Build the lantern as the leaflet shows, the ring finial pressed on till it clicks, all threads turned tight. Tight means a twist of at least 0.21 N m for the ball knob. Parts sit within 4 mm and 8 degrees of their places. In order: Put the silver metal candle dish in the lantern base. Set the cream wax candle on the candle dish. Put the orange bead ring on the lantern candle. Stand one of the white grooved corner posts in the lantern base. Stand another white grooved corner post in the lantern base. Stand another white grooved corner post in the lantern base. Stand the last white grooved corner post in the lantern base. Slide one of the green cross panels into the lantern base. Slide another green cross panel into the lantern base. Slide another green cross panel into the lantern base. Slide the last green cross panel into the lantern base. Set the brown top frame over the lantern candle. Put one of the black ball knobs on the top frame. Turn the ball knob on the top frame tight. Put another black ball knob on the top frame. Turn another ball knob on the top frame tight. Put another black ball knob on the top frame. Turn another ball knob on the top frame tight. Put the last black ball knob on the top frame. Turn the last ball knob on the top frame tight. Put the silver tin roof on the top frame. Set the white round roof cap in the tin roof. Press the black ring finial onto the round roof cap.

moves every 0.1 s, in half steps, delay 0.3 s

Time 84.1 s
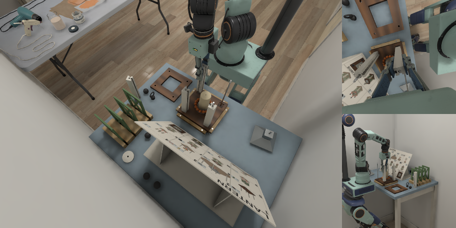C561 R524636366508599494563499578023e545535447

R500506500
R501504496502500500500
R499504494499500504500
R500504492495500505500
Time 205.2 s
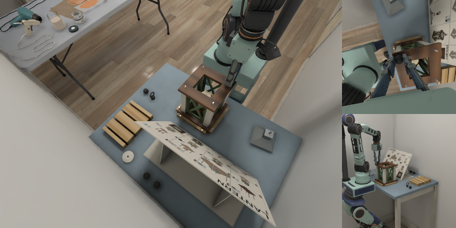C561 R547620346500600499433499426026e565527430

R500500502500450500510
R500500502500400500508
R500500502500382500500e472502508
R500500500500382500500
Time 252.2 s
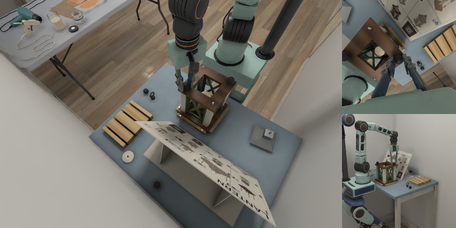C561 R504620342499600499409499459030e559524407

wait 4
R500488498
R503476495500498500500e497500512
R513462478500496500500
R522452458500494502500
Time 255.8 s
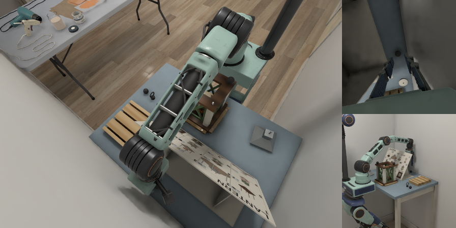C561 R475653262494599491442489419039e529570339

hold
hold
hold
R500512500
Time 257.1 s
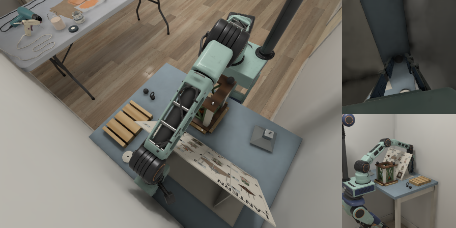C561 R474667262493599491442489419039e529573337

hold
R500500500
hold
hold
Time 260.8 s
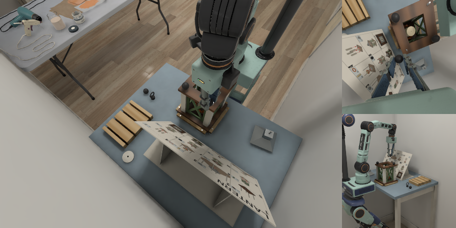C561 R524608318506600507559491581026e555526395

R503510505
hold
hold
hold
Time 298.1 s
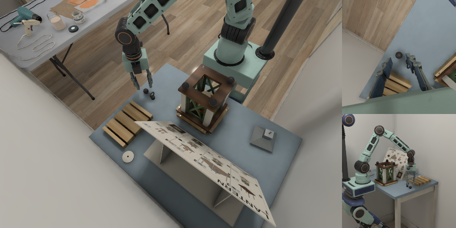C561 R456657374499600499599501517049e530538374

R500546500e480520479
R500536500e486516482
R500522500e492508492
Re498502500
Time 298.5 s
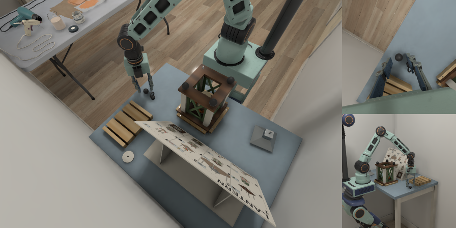C561 R456664374499600499599501517049e527540373

R500502500
R500500498502500500468
hold
hold
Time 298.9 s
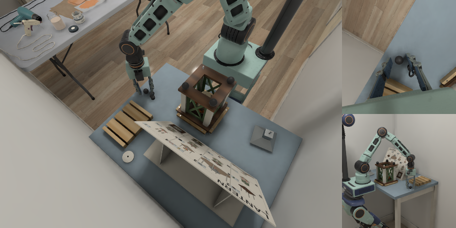C561 R456668374499600499599501517049e525543371

hold
hold
hold
hold
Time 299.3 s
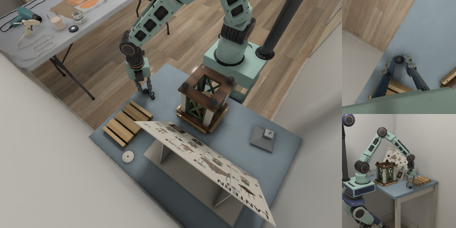C561 R456668374499600500599501517027e525543370

hold
R502488500500498500500
R508470500500494500500
R523446497500484500500
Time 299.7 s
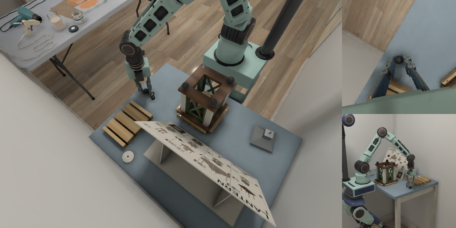C561 R456668374499600500599501517026e525543370

R538426496500472500500
R559414493500454500500
R576414491500442498500
R586418491500434498500
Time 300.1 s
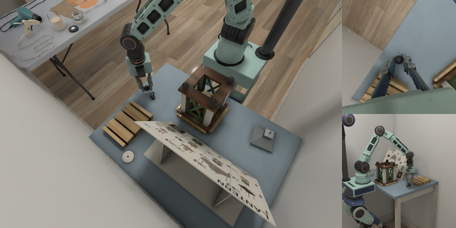C561 R460657373498600500596502529026e534536376

R593420491501428496500
R594422491501426496500
R595422489500424498500
R595422489502426499500
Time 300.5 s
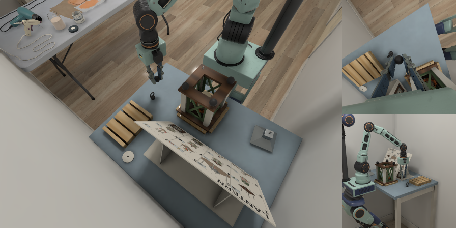C561 R476641371498600499576502565026e548527392

R597426490503426497500
R601434491501422496500
R603446489500420498500e509522594
R593468489500426498500
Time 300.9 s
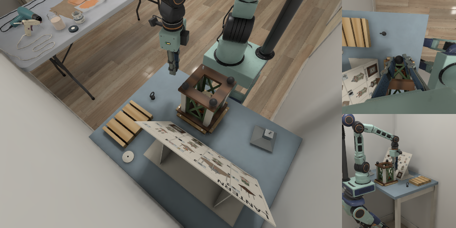C561 R500622368498600499523501597026e563526425

R580488490501436496500
R553500494501458496500
R530506497500478498500
R513506499
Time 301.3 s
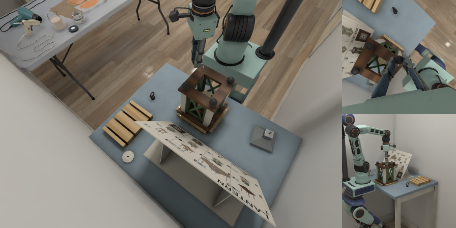C561 R520614366499600499468501595026e564530443

R504502499500498498500
hold
hold
hold
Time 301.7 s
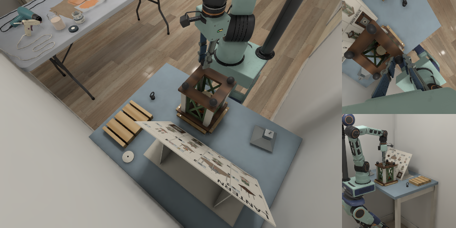C561 R524615366500600499459501591026e563531444

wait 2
R500504500
R500508500
R500508500
R500506500
R500506500
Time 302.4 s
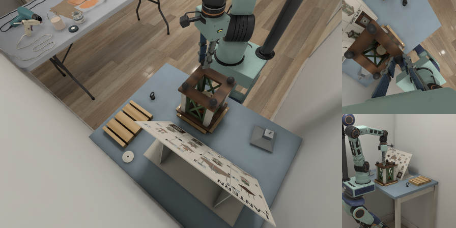C561 R524615366500600499459501591026e563531444

R500506500
R500506500
R500506500
R500504500
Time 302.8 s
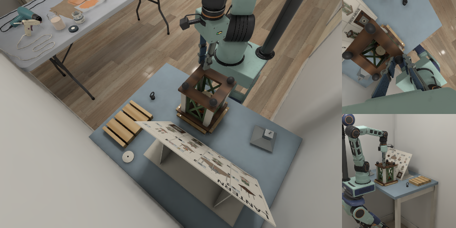C561 R524617366500600499459501591026e563531443

hold
hold
R500504500
R500508500500508500500
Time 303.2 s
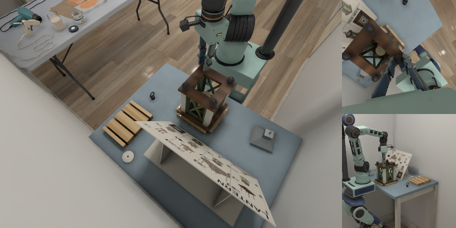C561 R524618366500600499459501591026e563531443

R500508500500548500500
R500502500500590500500
R500502500500610500500
R500502500500616500500
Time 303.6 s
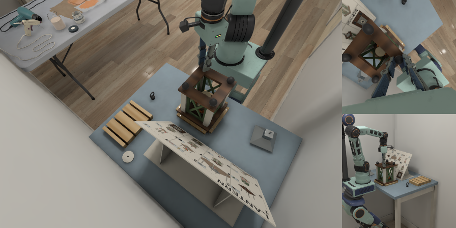C561 R524619366500600499473501596026e565530442

R500502500500616500500
R500502500500614500500
R500502500500614500500
R500502500500614500500
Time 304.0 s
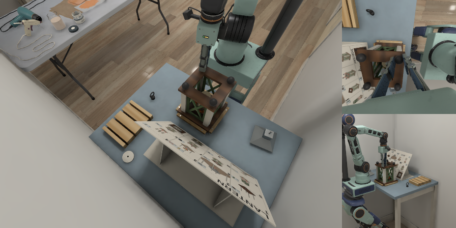C561 R524619366500600499555501583026e572529437

R500502500500614500500
R500502500500614502500e512500493
R498502500500616502500e502500500
R498500500500614500500e498500501
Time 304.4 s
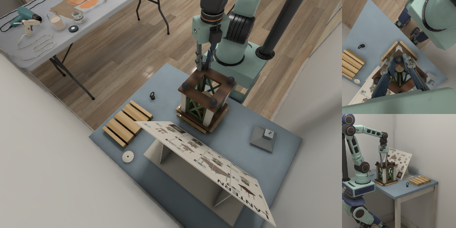C561 R524619366500600499599500512026e578528433

R498500500500614500500e500502502
R498500500500614502500e501502502
R498500500500614502500e502500500
R498500501498614501500e500500502
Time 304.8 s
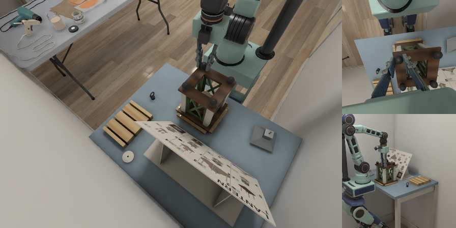C561 R524619366500600499573500431026e578529433

R498500501498612500500e500500502
R498500501500616500500e500500500
R498500501500614502500e500502502
R498500501500614502500e501500502
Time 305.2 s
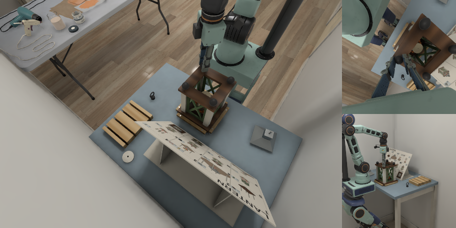C561 R524619366499600499506499400026e578529433

R498500501498614501500e502500500
R498500501498614501500e501502502
R498500501500616502500e501502502
R498500501500614502500e501502502
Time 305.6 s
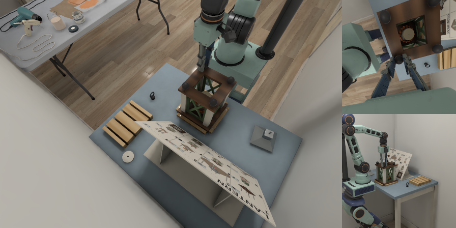C561 R524619366499600499420499439026e578528433

R498500501500614502500e501500502
R500500502500608502500e501500502
R500500502500568502500
hold
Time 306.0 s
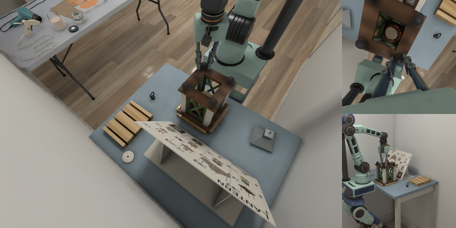C561 R524619366500600499401500511026e578529433

hold
hold
R498500501500452500510
R498500501502406500508
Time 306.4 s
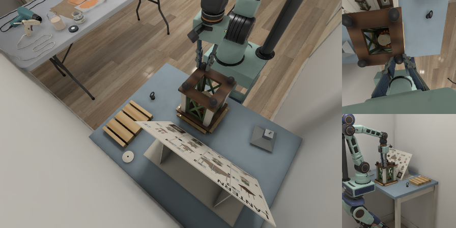C561 R524619366499600499413500550026e578529433

R500498502502390500500e472504522
R502498499500388500500
R500498498500388500500
R498500500500390500500
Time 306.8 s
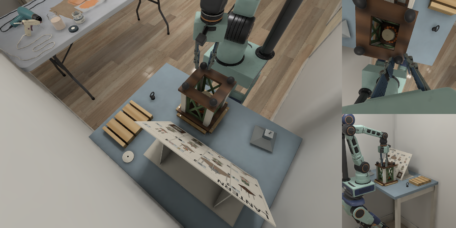C561 R523619366499600500400499496034e574529436

R500500500500388500500e466504523
R500500500500388500500
R500500500500388500500
R500500500502390500500e460510523
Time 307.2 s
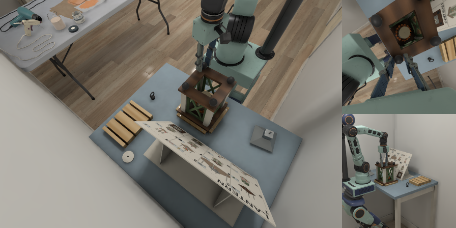C561 R523619366499600499436499423034e568530440

R500500500502388500500
R498498500500390500500
R500498500500390500500e451514524
R500500500500390500500
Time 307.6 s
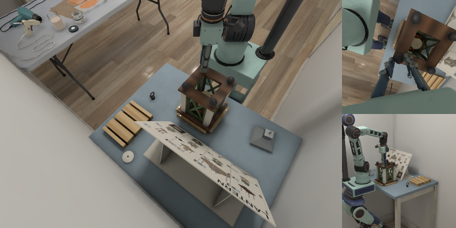C561 R523619366499600499516499401034e560532445

R500502500502388500500e437520522
R500500500502390500500
R500500500500390500500e430528521
R500500500500388500500
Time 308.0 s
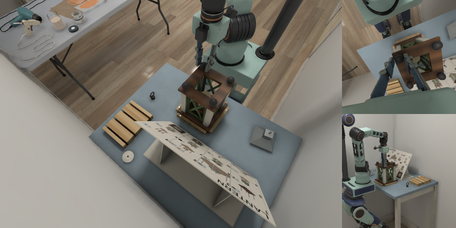C561 R524619366499600499584500446034e548535450

R498500500502388500500e419540514
R499500498501388502500
R498500500500390500500e415550505
R500500500500390500500e410554498
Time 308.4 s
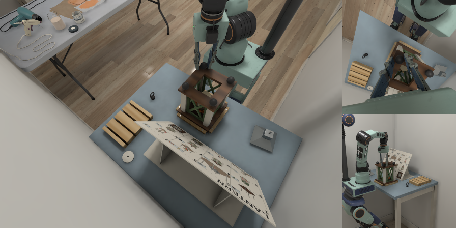C561 R524619366500600499596500527034e532543454

R500500500501390502500
R500500500501390502500e416560482
R500500500502390500500
R498500500502392500500e417568466
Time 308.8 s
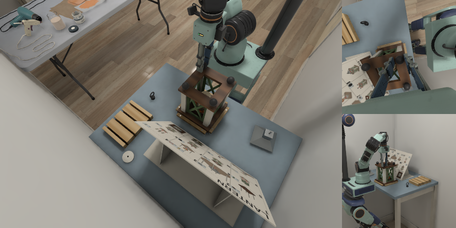C561 R523619366500600498553501585034e517551455

R500500500501390502500e441552472
R500500500502404500466e486512491
R502500500500484500500e537466517
R502500500500572500500
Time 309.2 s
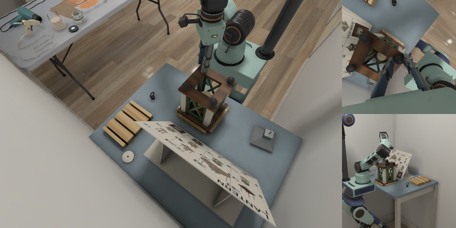C561 R523619366500600499462501592034e496568448

R500500502500612500500
R500500500500620500500e594430522
R500500500498622500500
R500500500498620500500e593442505
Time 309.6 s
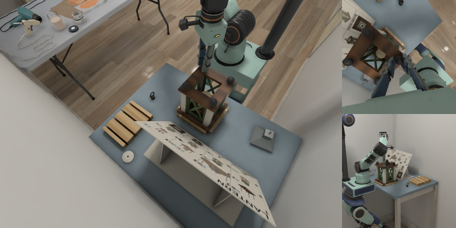C561 R524619366500600499489501599027e509557453

R500500498498618500500
R500500498498616500500e588454492
R501500496500618500500
R501500496500616500500e579464479
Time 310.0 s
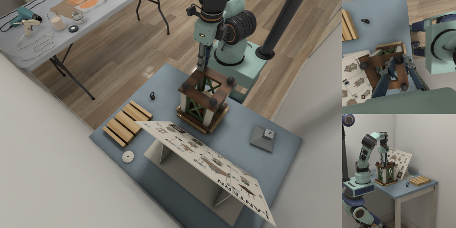C561 R524619366500600499572501569027e530544454

R499500496498618500500
R499500496498618500500e567476479
R499500496500618500500
R497500497500616500500
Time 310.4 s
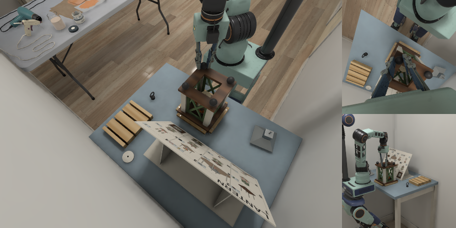C561 R524619366500600499600500499027e543537452

R497500497498618501500e548486478
R497500497498618501500
R496500499500616502500
R496500499500616500500e538494478
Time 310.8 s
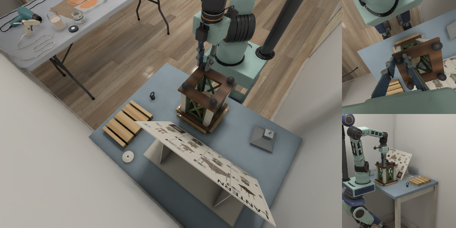C561 R524619366500600499552499414027e560532445

R496500501500618500500
R496500501500618502500
R495500503500618502500
R497500503500618502500e527496482
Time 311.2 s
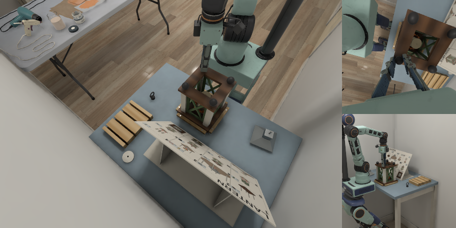C561 R524619365500600499467499406027e569530440

R497502503500618500500
R499502504500618500500
R499502506502616500500e521500488
R501500506502610500500e507502496
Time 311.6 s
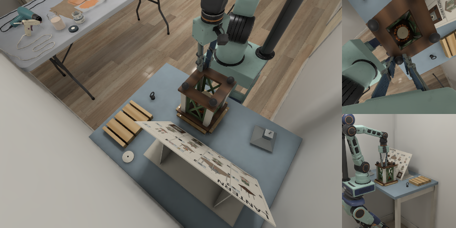C561 R524619365500600498405500468027e575529435

R501500506502570500500
hold
hold
hold
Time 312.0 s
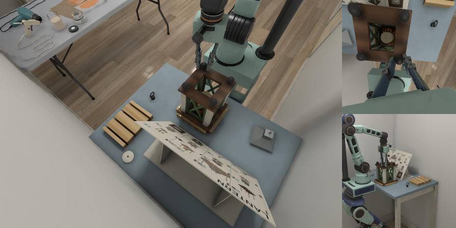C561 R523619365499600498407500537027e578529433

R503500505502450500510
R503500507502400500507
R501500504502380500500e472502524
R500500500500380500500
